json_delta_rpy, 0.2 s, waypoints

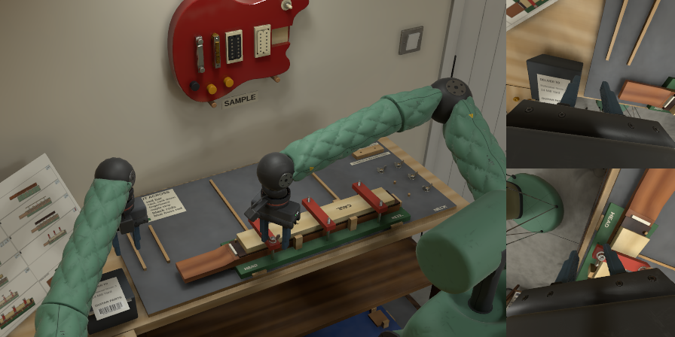R 551 171 120, 0 0 -100, 82 57 0, 46. L 677 509 133, 0 0 -100, -1 -100 0, 38. Base. Camera -478 721 1150, 74 -35 -57, -44 -90 -1

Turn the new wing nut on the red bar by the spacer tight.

{"right": {"position": {"x": 15.1, "y": -14.5, "z": -0.6}, "rotation": {"roll": 0.0, "pitch": 0.1, "yaw": 6.5}}, "left": {"position": {"x": 0.7, "y": -1.0, "z": 0.0}, "rotation": {"roll": 0.1, "pitch": 0.0, "yaw": 0.0}}}
